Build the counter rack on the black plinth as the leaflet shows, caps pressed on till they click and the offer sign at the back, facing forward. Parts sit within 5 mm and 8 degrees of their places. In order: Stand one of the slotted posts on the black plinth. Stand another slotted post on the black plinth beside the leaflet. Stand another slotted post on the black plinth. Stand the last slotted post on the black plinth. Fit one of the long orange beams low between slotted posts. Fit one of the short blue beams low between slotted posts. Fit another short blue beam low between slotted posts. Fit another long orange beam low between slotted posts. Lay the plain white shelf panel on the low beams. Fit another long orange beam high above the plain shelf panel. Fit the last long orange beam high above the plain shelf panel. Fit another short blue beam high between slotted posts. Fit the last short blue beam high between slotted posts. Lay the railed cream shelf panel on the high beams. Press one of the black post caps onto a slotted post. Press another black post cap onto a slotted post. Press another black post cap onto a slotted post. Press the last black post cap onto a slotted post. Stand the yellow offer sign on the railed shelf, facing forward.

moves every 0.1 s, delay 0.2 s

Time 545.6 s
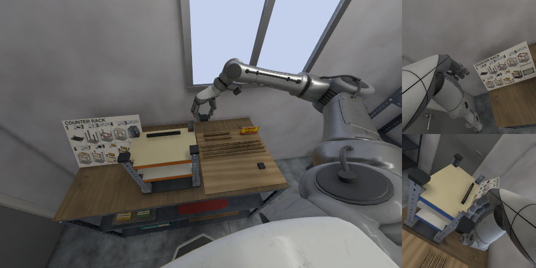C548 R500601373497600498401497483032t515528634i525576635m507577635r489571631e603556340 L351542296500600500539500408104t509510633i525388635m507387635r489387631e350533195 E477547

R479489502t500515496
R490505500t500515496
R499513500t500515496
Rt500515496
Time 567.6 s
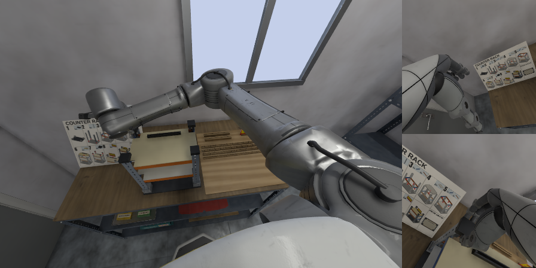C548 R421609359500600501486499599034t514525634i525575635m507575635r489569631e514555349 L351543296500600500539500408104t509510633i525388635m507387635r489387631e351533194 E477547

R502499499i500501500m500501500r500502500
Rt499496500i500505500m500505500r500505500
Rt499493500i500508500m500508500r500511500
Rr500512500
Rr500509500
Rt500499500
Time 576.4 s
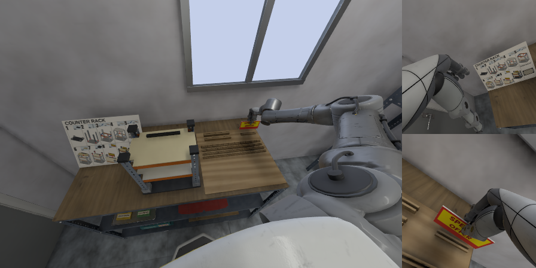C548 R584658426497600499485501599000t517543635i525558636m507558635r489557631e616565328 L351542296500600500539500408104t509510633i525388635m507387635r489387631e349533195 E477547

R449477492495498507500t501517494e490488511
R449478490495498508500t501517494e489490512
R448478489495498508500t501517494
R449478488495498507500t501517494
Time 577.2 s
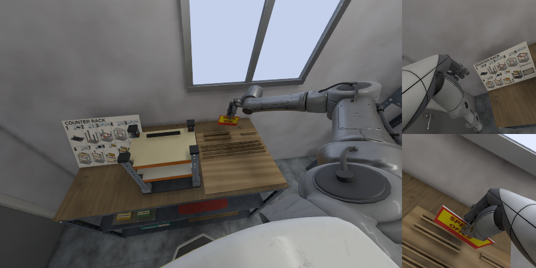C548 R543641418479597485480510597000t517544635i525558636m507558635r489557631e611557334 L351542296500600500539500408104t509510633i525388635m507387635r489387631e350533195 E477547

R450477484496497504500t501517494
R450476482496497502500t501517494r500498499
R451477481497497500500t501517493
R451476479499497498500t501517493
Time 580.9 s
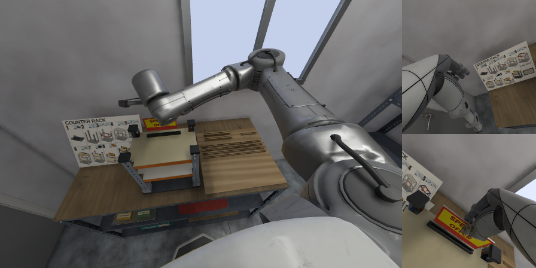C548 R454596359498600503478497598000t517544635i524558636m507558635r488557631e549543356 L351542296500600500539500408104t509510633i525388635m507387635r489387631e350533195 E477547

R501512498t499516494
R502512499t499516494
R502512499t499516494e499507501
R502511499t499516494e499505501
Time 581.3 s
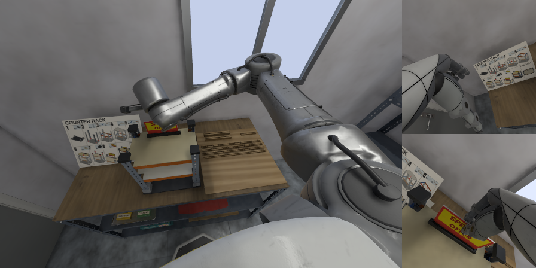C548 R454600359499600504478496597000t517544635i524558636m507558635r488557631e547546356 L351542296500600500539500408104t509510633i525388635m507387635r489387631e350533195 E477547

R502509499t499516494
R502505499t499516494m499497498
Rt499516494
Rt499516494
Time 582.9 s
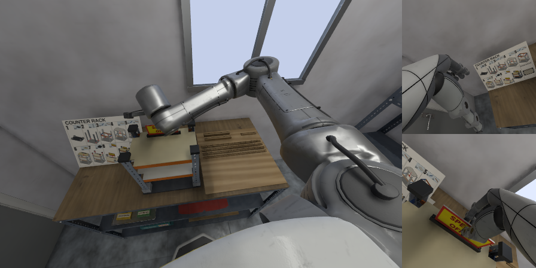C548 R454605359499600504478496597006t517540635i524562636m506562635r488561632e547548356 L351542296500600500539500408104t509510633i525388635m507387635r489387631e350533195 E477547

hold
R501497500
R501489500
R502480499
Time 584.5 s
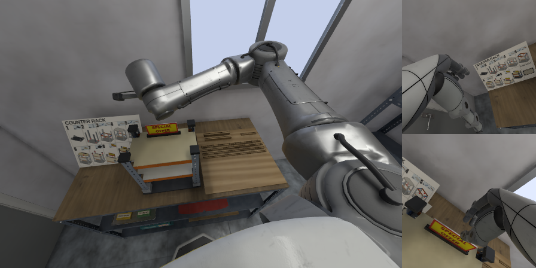C548 R454587359499600504481496598020t516532635i525569636m506569636r488569632e547537356 L351542296500600500539500408104t509510633i525388635m507387635r489387631e350533194 E477547

R502468499500499500500t498490500i500510500m500510500r500510500
R503476499500498500500
R502486499t499496499
hold
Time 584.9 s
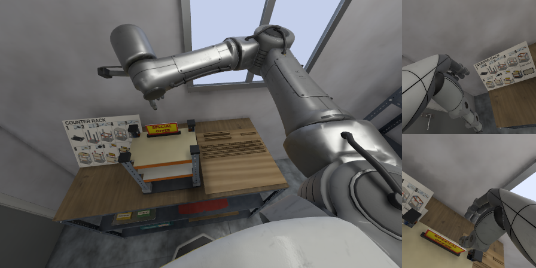C548 R454572359499600504484496599046t513520635i525582636m506582636r488583632e547529355 L351542296500600500539500408104t509510633i525388635m507387635r489387631e350533195 E477547

hold
hold
hold
hold
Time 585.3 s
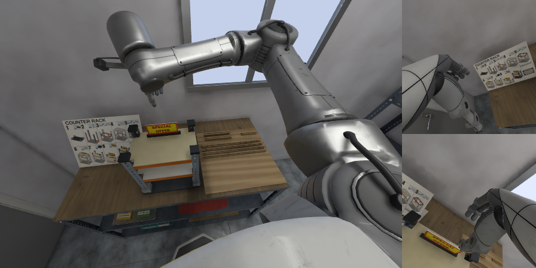C548 R454569359499600504483496598053t513516634i525585636m506585636r488586632e547527354 L351542296500600500539500408104t509510633i525388635m507387635r489387631e350533195 E477547

hold
hold
hold
hold
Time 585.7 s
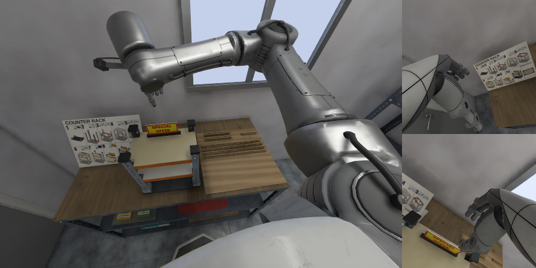C548 R454569359499600504483496598053t513516634i525585636m506585636r488586632e547527354 L351542296500600500539500408104t509510633i525388635m507387635r489387631e350533195 E477547

hold
hold
hold
hold
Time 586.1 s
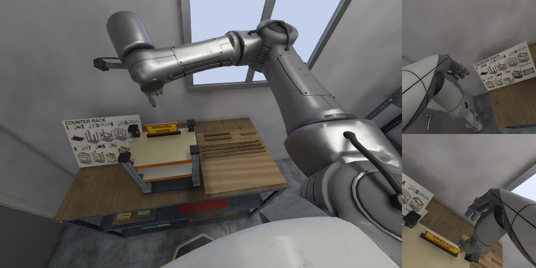C548 R454569359499600504483496598053t513516634i525585636m506585636r488586632e547527354 L351542296500600500539500408104t509510633i525388635m507387635r489387631e350533195 E477547

done
